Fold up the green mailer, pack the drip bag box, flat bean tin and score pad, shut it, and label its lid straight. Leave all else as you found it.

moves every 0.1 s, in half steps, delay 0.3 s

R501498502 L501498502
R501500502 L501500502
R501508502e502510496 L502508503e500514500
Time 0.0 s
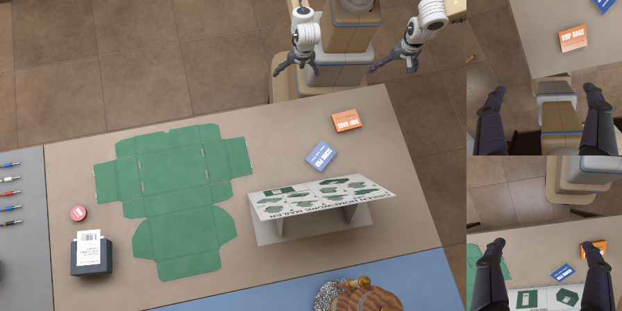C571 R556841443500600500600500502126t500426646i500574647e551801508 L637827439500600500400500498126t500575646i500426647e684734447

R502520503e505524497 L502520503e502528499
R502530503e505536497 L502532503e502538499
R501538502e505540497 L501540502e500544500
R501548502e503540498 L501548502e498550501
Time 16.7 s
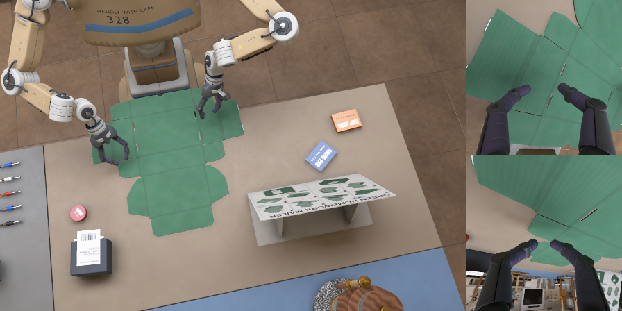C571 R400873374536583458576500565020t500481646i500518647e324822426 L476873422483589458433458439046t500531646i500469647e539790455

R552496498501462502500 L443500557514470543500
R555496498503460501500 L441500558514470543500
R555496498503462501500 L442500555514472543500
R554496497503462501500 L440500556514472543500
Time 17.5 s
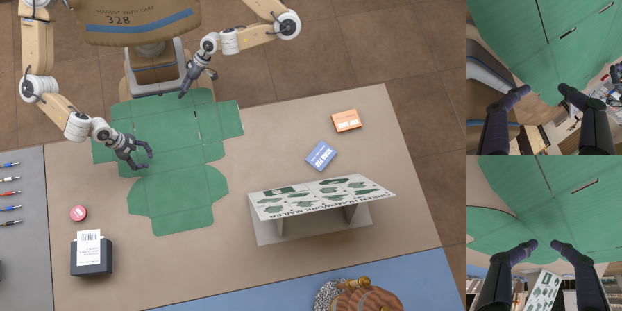C571 R424873373551585487528498596020t500481646i500518647e344813415 L450874445447576461497453412046t500531646i500469647e545810473

hold
L498498501
R499496503500500500500
hold
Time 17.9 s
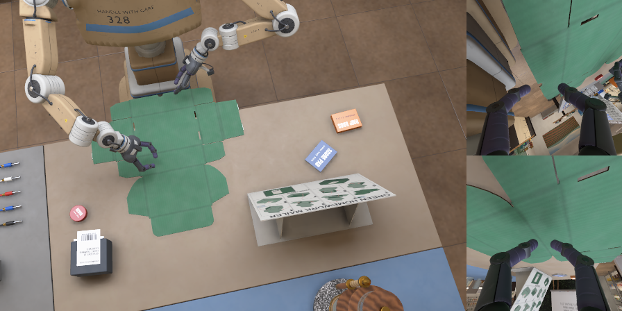C571 R427872373552585492519498598020t500481646i500518647e350810413 L446874449443571459508455411046t500531646i500469647e545817483

L499498503
hold
L499498503
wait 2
R498530501 L498528501
R499558498 L498554497501498502500
R497554499 L500550484e489510493
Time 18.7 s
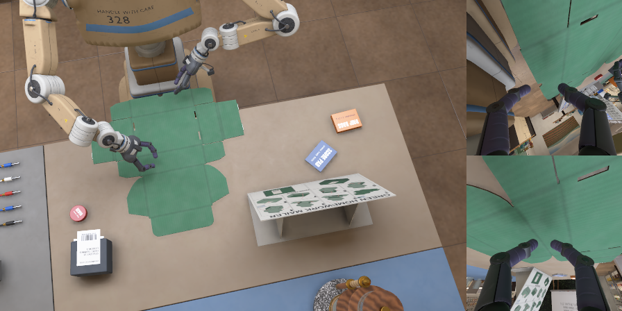C571 R428872373552585492519498598020t500481646i500518647e350810413 L446874449443571459508455411046t500531646i500469647e545817483

R498530501500500500500 L504530472
R497512502 L506512466
R498510504t500499501 L506496466502498499500
Ri500499500 L506480478506496499500
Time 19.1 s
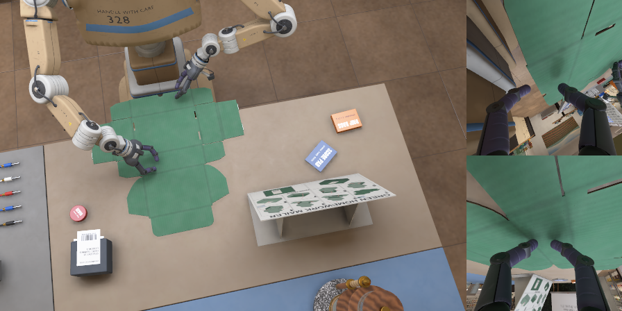C571 R428882372552585492519498598020t500482645i500518647e353812414 L447883446443571459509455411046t500531646i500469647e543819483

Rt500498502 L502464492510494497500
L500440493515492498500
L500418488520490498500i500501500
Rt500497502 L503412482520488495500
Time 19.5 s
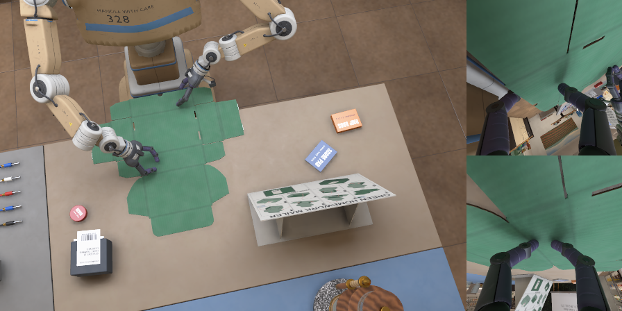C571 R428882372552585492519498598020t500483645i500519647e353812414 L448883440443572459510457410046t500531646i500469647e543817479

Ri500498500 L507410473522486494500i500502499e472384392
Rt500496502i500497500 L510414466519490493500e471374410
L510418462514494492500i500503499
Rt500495502 L510418453509498492500
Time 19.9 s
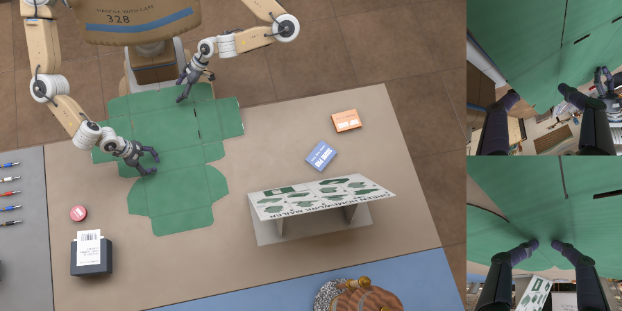C571 R428882372552585492519498598019t500483645i500519647e353812414 L448868438447577464516468407047t500531646i500468647e542805465

Ri500497499 L511422447508500493500
Rt500495502i500497499 L511428440508500493500
Rt500495502i500497499 L511434436508500493500i500503500
Rt500495502i500497500 L512438428509500495500
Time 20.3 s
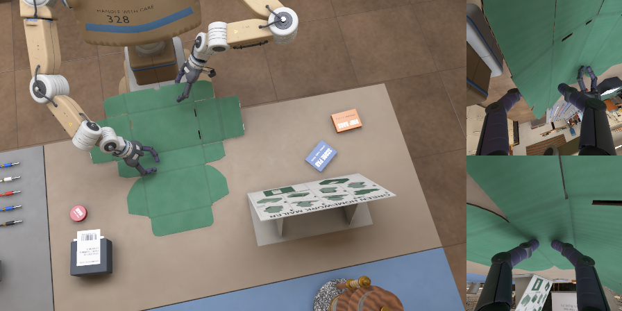C571 R428882372552585492519498598019t500483646i500519647e353812414 L451851430452582469520476405046t500531646i500468647e537781452

Rt500494502 L513446423507498496500i500504500
L515456422504498495500i500504499
L516460424i500504499
Rt500494502 L509474448i500504499
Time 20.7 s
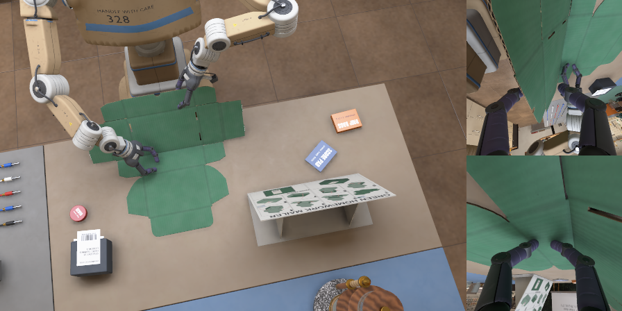C571 R428882372552585491519498598019t500483646i500518646e353812414 L454837415456586474519481404047t500531646i500468647e535769450

L501492486498500501500
L492512537495500503500e516506512
Rt500493502i500499500 L485530581491500505500
L480550604491500505500
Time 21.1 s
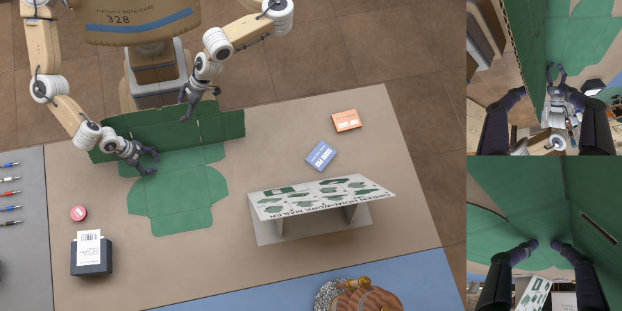C571 R428882372552585492519498598018t500482646i500517646e353813414 L457829400457587476520483403045t500531646i500470646e531764448

L480566604492502507500
Rt500493503i500501500 L482576592492502507500i500501500
R495504507i500502500 L484580579494502506500
R495470515 L485586569491504505500
